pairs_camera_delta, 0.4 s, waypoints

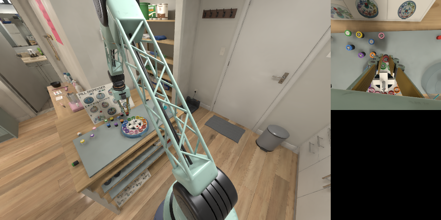R -347 17 984, -1 77 64, 80 -38 46, 25. Base. Camera 746, 0 -77 -63

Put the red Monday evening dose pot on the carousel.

position x=+50 y=-18 z=-63 rotation rx=-0.8 ry=+13.0 rz=+9.8 grip=-5 | base forward=+0 left=+0 turn_left=+0.0
